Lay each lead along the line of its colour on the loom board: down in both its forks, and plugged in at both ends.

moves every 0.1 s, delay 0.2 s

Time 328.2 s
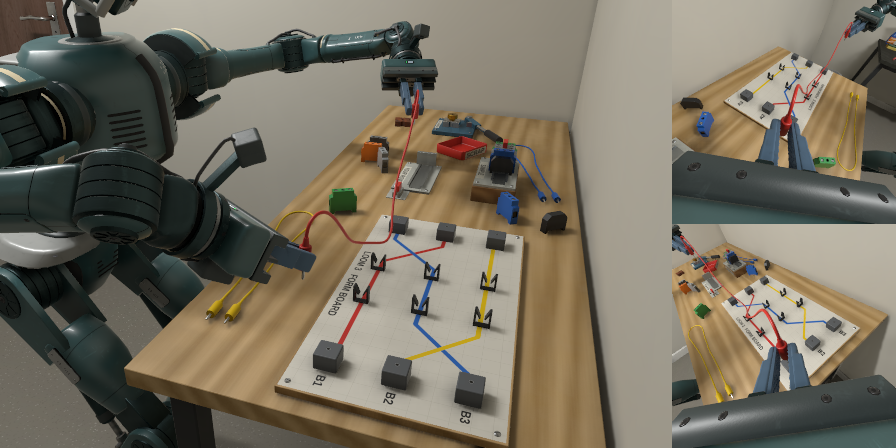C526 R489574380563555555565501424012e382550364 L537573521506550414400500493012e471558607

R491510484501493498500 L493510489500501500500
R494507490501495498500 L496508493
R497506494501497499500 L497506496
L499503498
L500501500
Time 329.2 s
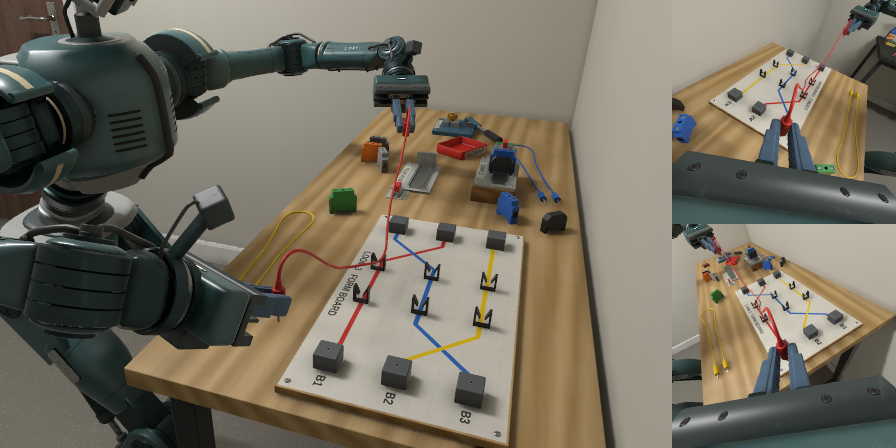C526 R484579370557550565575500434012e384554364 L533579514504550414400500495012e471560606

hold
hold
hold
R501503499 L499503500
R503506497 L498507500
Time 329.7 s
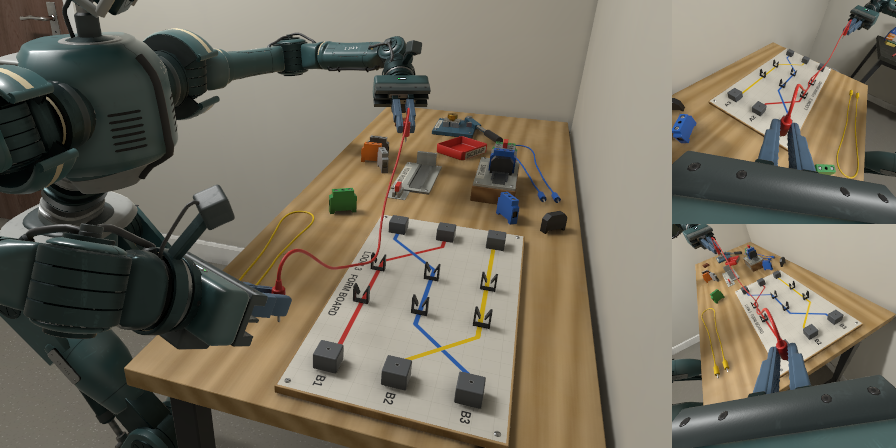C526 R484579370557550565575500434012e384554364 L533579514504550414400500495012e471560606

R507510494e509499501 L497513500
R509513493500499500500e515499501 L497518499
R509517494 L497522499500499500500
R508521494 L498523499
R508522495 L503523499
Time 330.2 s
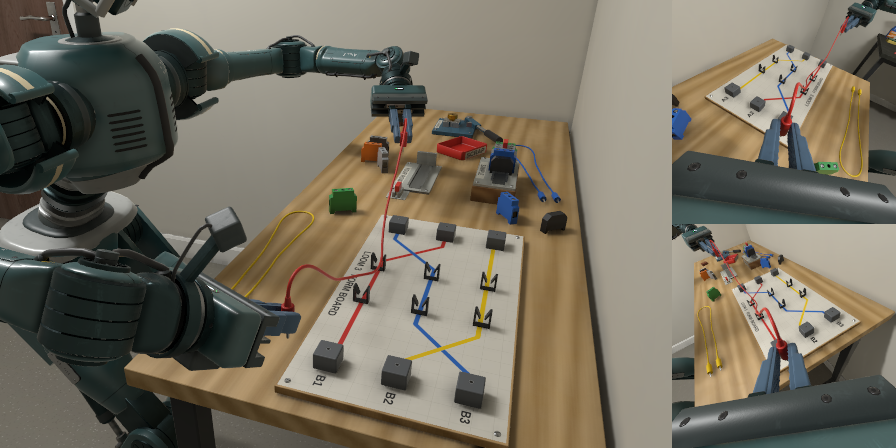C526 R487585368556550566576500435012e389554364 L532587514505550414400500494012e470562607

R511523496 L509523497
R516522495 L516523494
R520521494 L519522493e515504485
R522520492 L522520492e514505484
R522519493 L522518492
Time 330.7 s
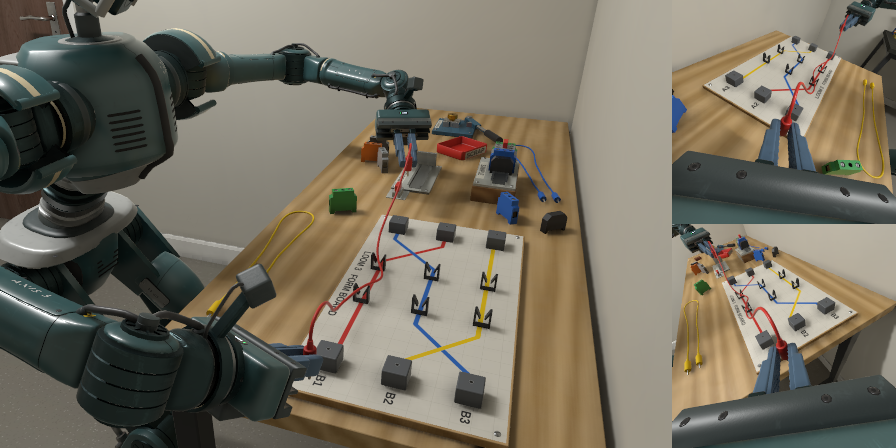C526 R493595365556550566576500435012e396558365 L536598512505550414400500494012e472565605

R522515497 L520515489
R519509503 L518509485
R513498513 L514499478
R506490522 L509491472
R498486529 L506486468
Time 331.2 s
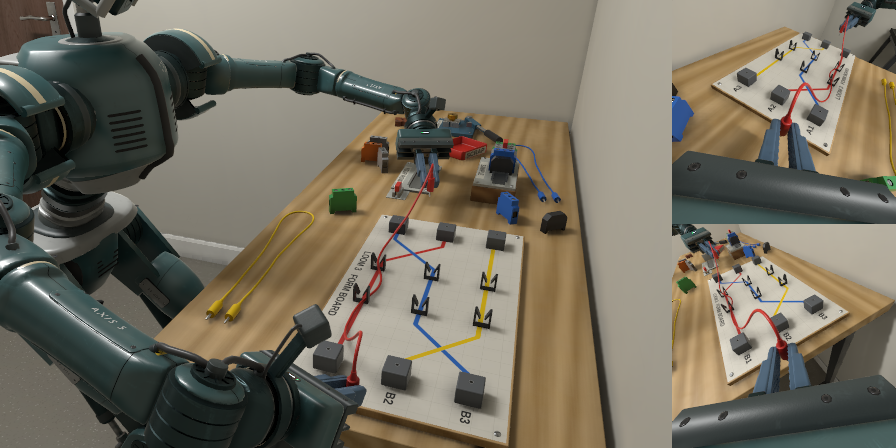C526 R505602366556550566576500435012e412563371 L547605504505550414400500494012e482569593

R492487535500500499500 L504487466
R488490538 L503491465499500500500
R485496536e474490494 L503497468
R485505533 L503506472
R487513527 L501513477
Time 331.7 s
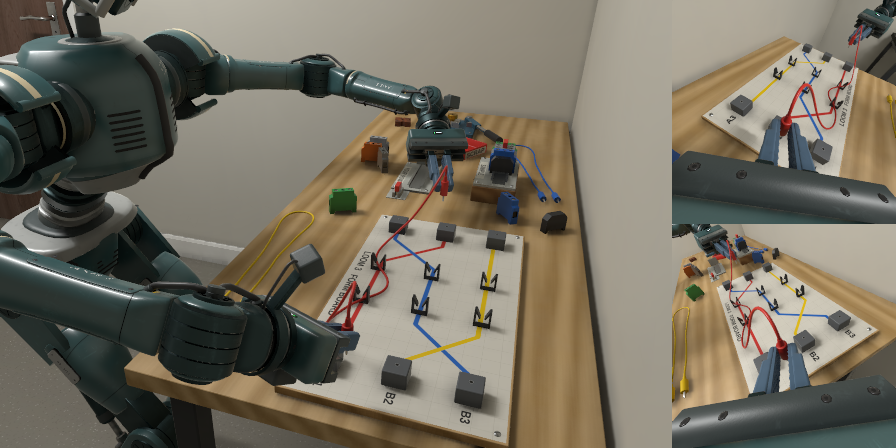C526 R501597383557550565575499434012e398557366 L550600487505550413400500494012e489568581

R492516517 L501515485
R495513509 L501513492
R498507504 L500508498
hold
R500500500
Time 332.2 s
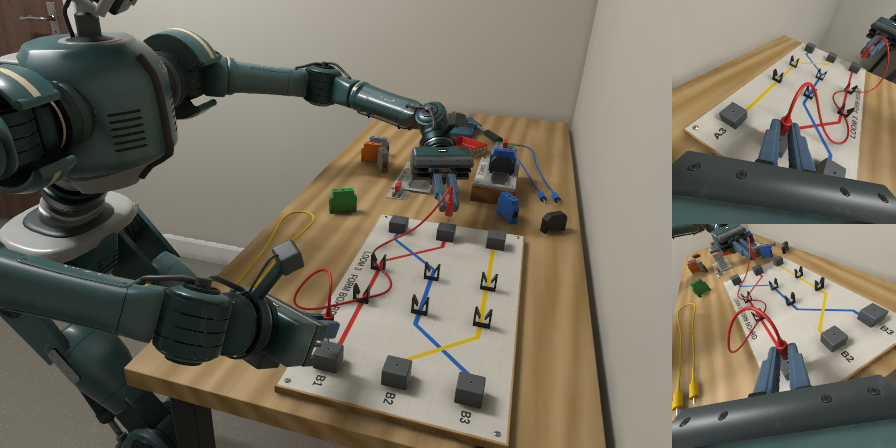C526 R496603392557550565576500434012e393559365 L550606479505550413400500494012e491571575

L500500500
hold
R500500500
hold
R500502500
R500503500501500501500 L500501500500500501500
R501504500 L500504500
R500505500500500500500 L500506500
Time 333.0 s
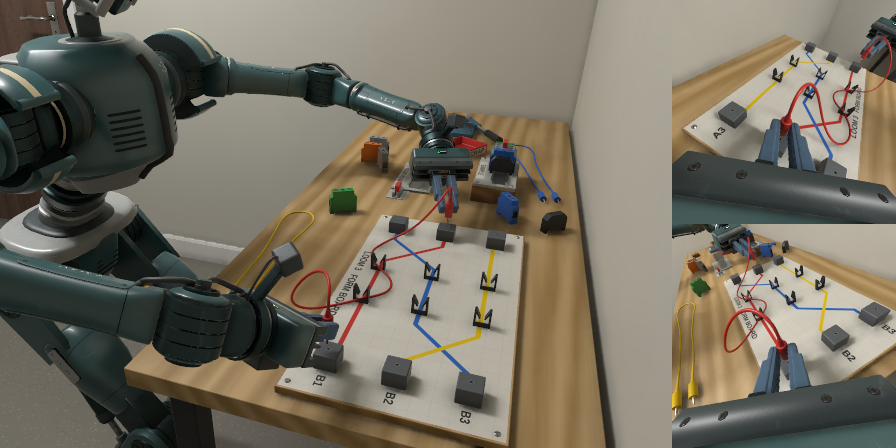C526 R496604392557550565576500435012e393559365 L550606479505550413400500494012e490571575

R500506500 L500506500
R500505500 L500505500
R500505500 L500504500
R500505500 L500505500
R499505500 L500505500
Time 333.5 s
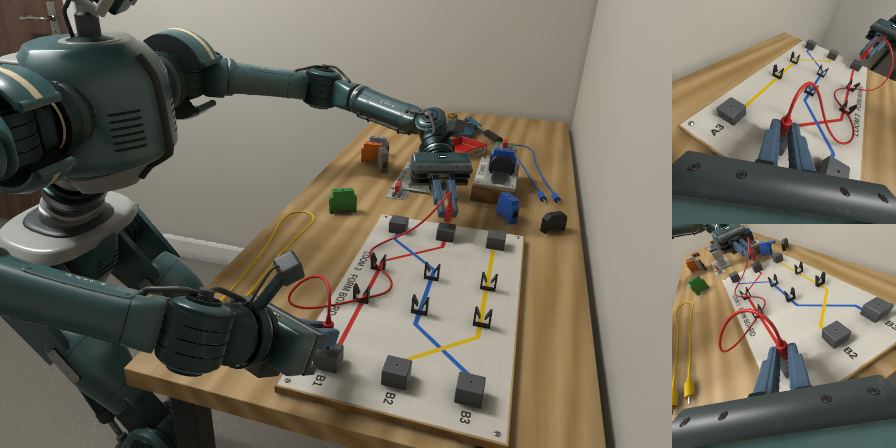C526 R497606392557550566576500434012e394560365 L550608479505550413400500494012e490572575

R499506500 L500506500
R499507500 L500506500
R499507500 L500507500
R499506500 L500506500
L500506500
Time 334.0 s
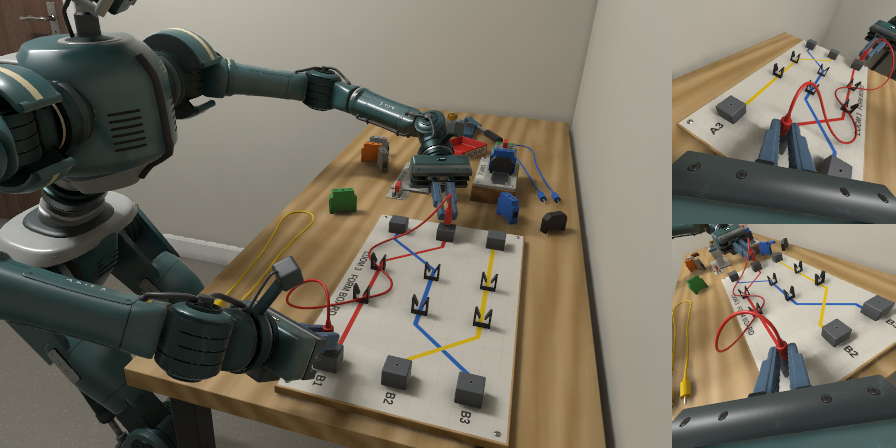C526 R497607392557549566575500434012e394561365 L550610479505549413400500494012e490573575

L500506500
R500506500
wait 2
R499510500 L500510500
R499514501 L499514500
R498517501 L499517500
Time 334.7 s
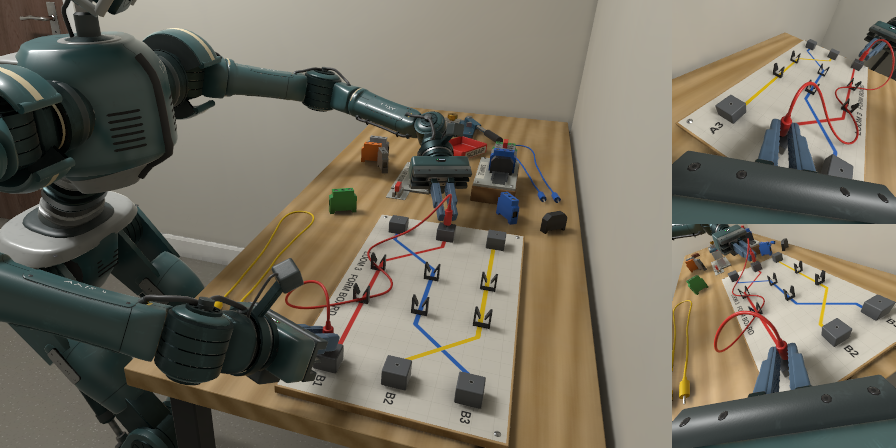C526 R497608392557549566575500434012e394561365 L550610479505549413400500494012e490574575

R498520501 L499520500
R498519501 L499520500
R498521501 L499521500
R498521501 L499522500
hold
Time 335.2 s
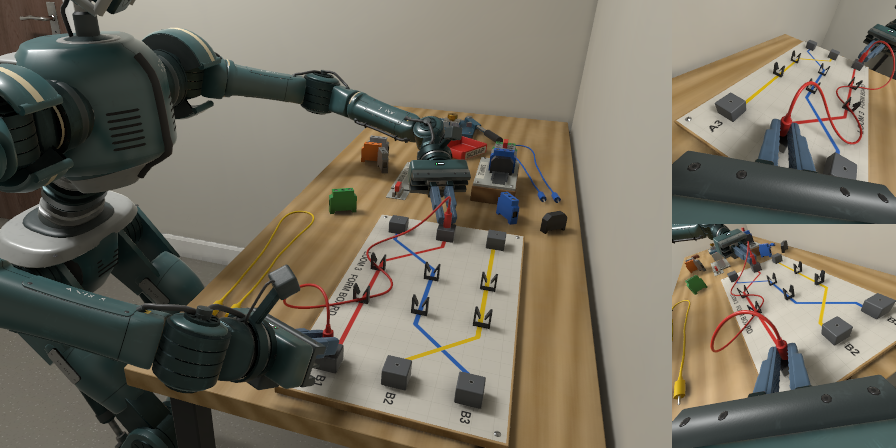C526 R497610392559547566575499434013e394563365 L550611480506546412400501494012e490576575

hold
hold
R499514501 L499516500e501496499
R499510501 L499510500e502492500
R499506501 L500507500
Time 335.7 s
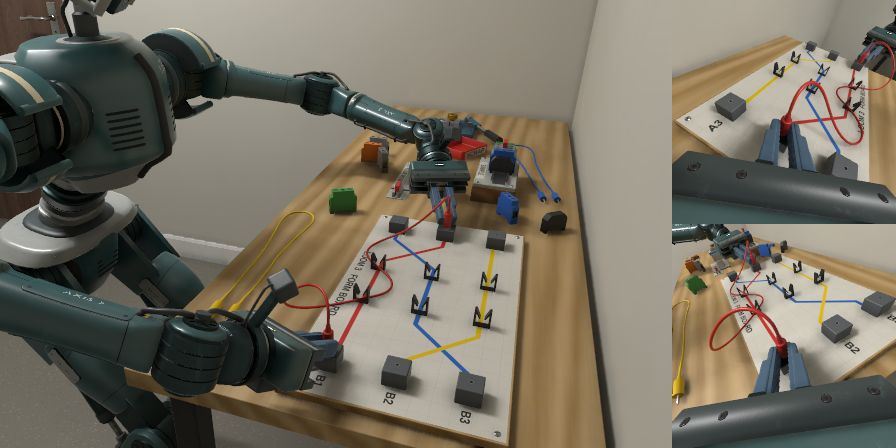C526 R497610392559547566575499434013e394563365 L550612480506546412400501494012e490575575

R500503501 L500503499
R500502501 L500502499
R500501501 L500501499
L500501499501500500500
hold
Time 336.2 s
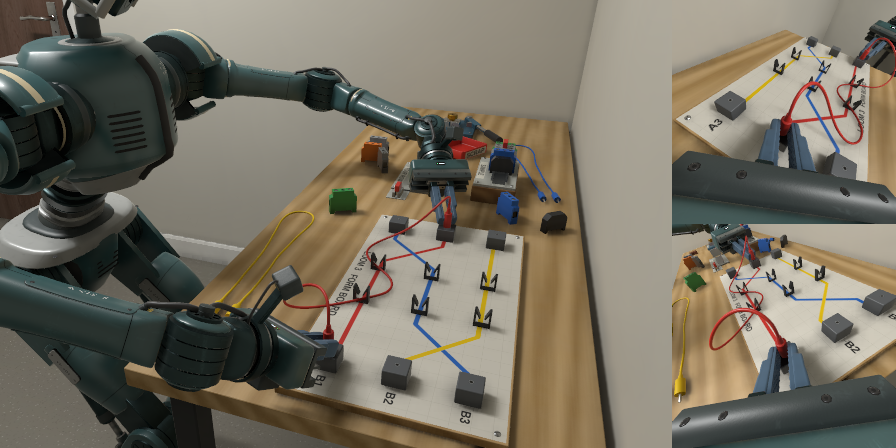C526 R497610392557550565575500434012e394562365 L550612480505550413400500494012e490573575

hold
R500501501500500501511 L500501499500500500511
hold
hold
R501501499500500500500
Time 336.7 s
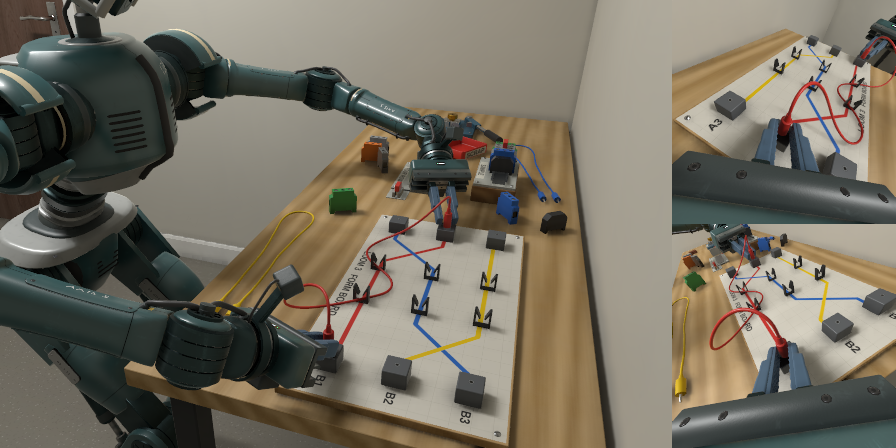C526 R496610392557550565576500434023e394562365 L550612479505550413400500494023e490573575

R500497499 L500496502
R498490497 L500489504
R495479495e493489498 L500478509500499501500
R493467493499500500500 L500467514501499502500
R492461494497499502500 L499461518501496507500
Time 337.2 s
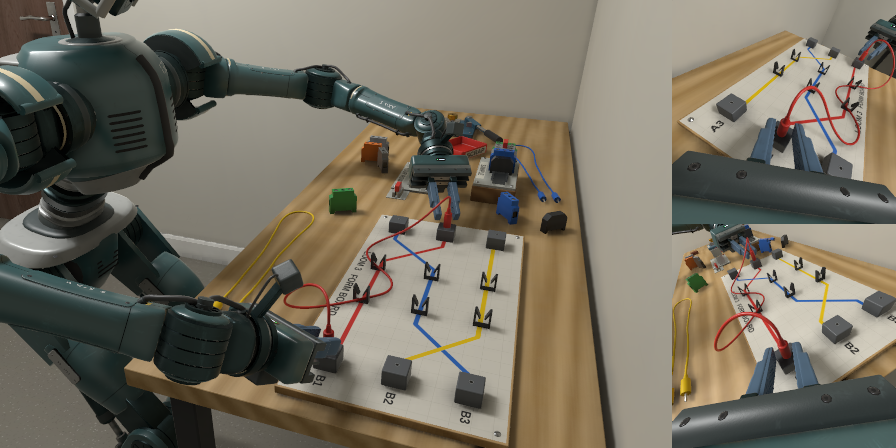C526 R495606391557550566575501434024e392560365 L550607481505550414400499494023e490570577

R491464495494498505500 L500463519502492514500
R492469497491497507500 L500467518503489520500
R492475499489496508500 L500473517503485525500
R494480500488495509500 L500478516503482529500
R495484501487496510500 L501481515504482530500
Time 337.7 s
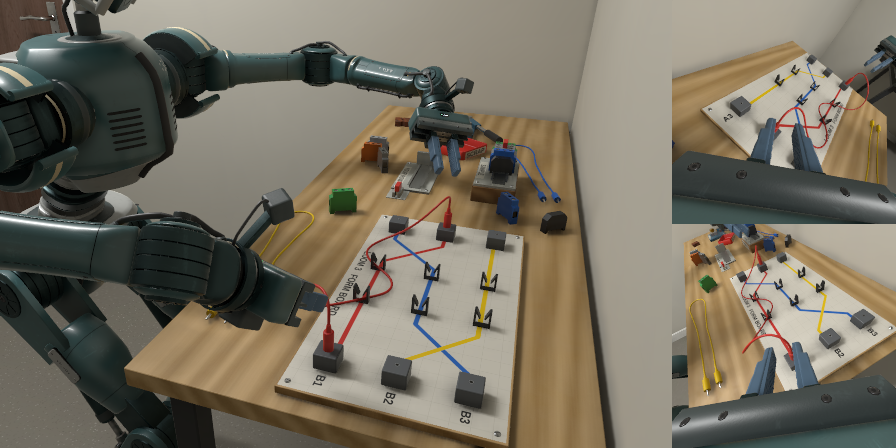C526 R491588389549563561578499438024e390551365 L550589491505554416407472476023e488558583

R495486502486496510500e511478506 L502483516504481529500
R495488504486496509500 L501486516504480529500
R496490505486496509500 L501489517504479529500
R496492506486496509500 L501490516505479528500e497482501
R497494506486496508500 L501492516505478527500
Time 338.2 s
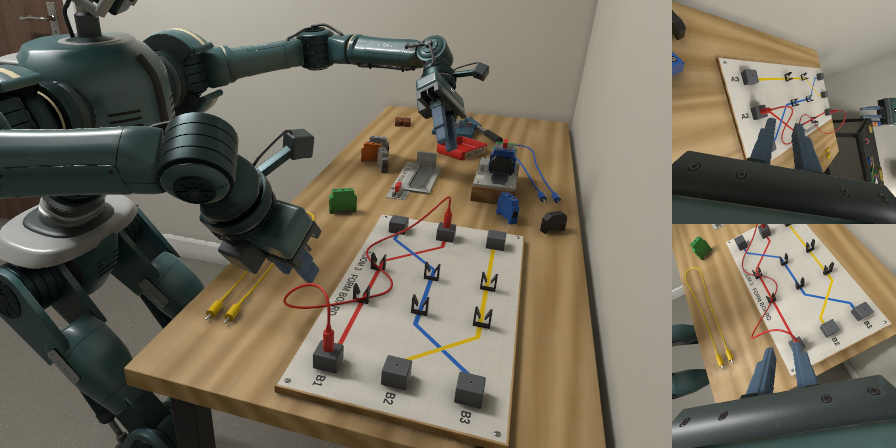C526 R488580390532583545583498444024e396540368 L551580499503562422448434446023e487550585

R497495507486496508500 L502493516505478527500
R497496508486496508500 L502495517504477527500
R498497508486496508500 L502497516504477527500
R498499508486496507500 L502498517505476526500
R498500509485496507500 L502499517505476525500
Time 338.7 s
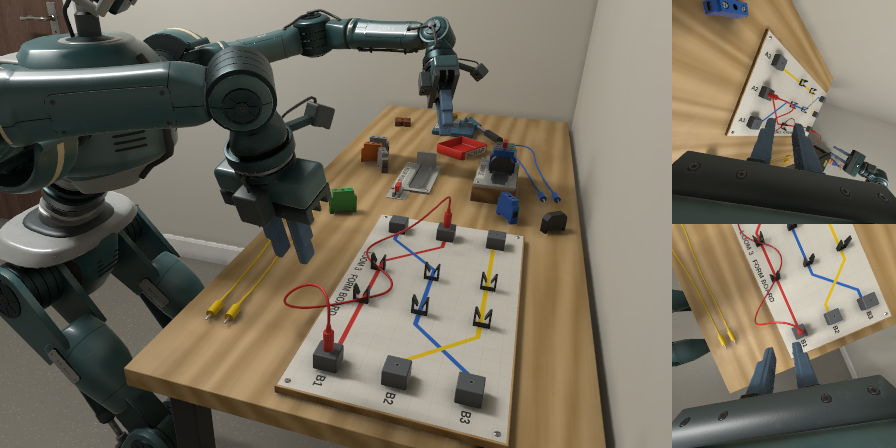C526 R487578393518595526587497450024e402533372 L552577508502569427503427431023e486544585

R497500509485496507500e515482515 L502500518505475524500
R498500509485497507500 L502501518505475524500
R498501509485497506500 L502501517505475524500
R498502509485496506500 L502502517505474524500e498490498
R498502509485496506500 L502503518505474523500
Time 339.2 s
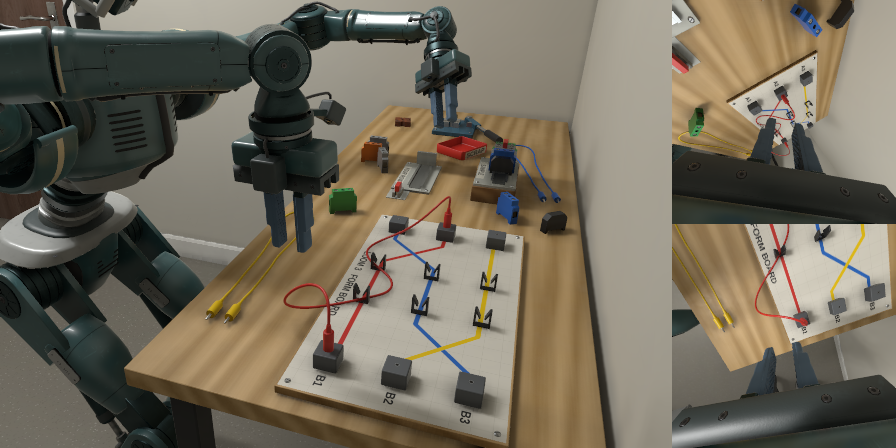C526 R485578399503600496590496457024e412523380 L553576518501576435568451445023e484539585

R498502509485497506500 L503503519506473522500
R498502508485497505500 L502504519506473522500
R498502507485497505500 L502503519506472521500
R498501507485497505500 L502503519505473520500
R498501507485497505500 L502503519505473519500e500500501
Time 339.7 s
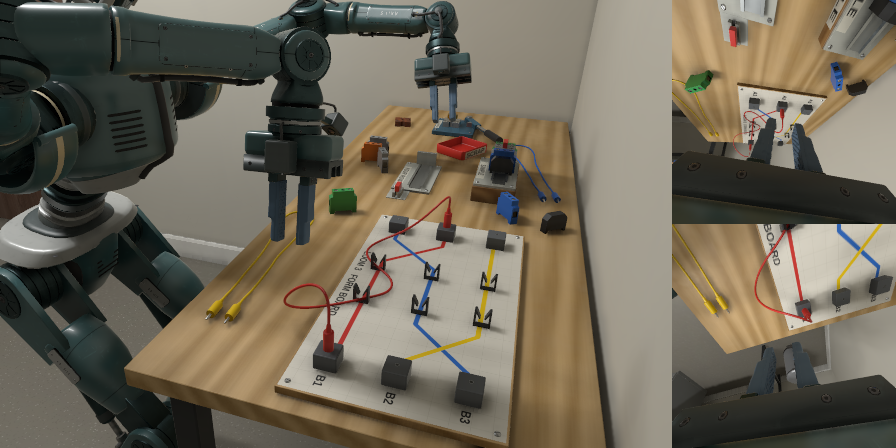C526 R484579403495596471593494464024e418519387 L554578527500581442597486480023e483536585

R498501505488497504500 L501503516505478516500
R498501503492498502500 L501503511504484511500
R498500501495499501500 L501501506502490506500
hold
hold
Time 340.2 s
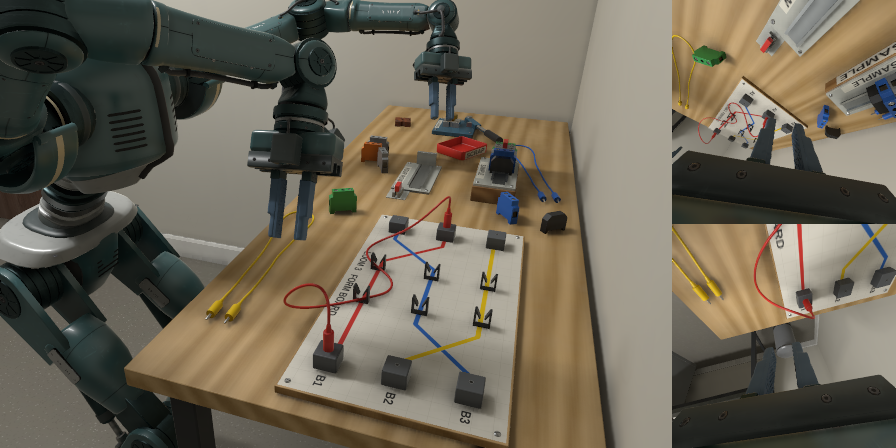C526 R483580405491586451595493470024e425515396 L555579535499586448597514521023e483535585

hold
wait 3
B500503498
B500506496
B500509494
B500512493
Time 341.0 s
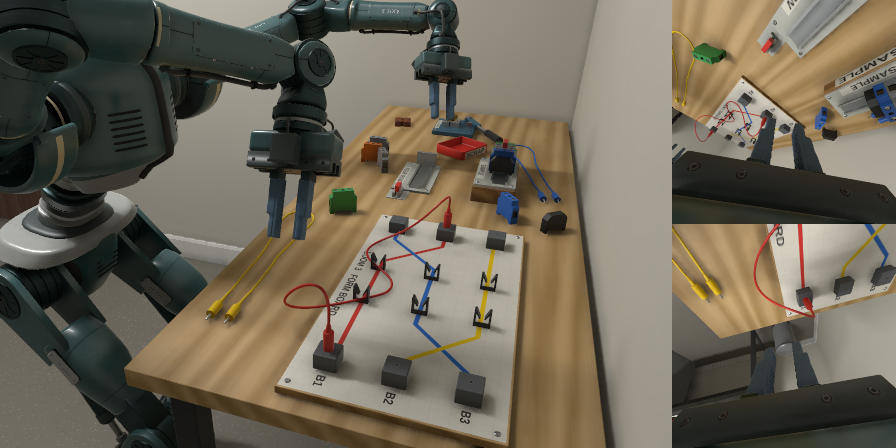C526 R483580406490586450595493469024e425515397 L555579536499586448597514521023e484535586

B500515491
B499518489
B499520487
B499523485
B500525484
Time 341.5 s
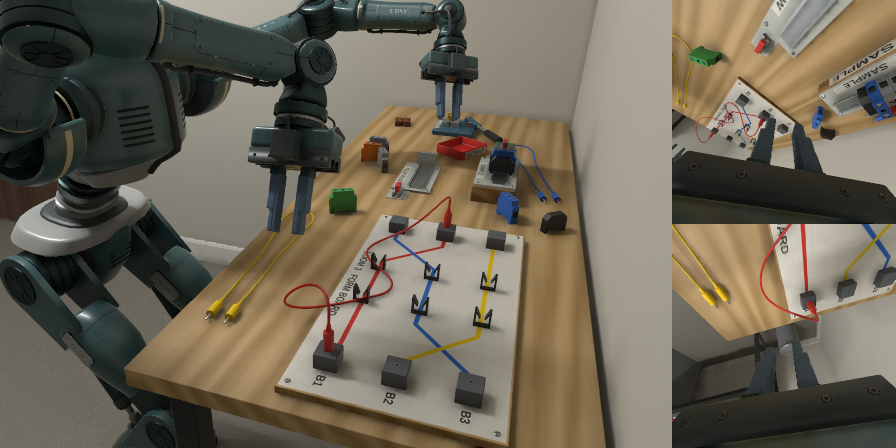C526 R482580410488586451594493466024e424515404 L559579538497586448597514518023e490535590

B500528482
B500530481
B499532480
B499534478
B499535477
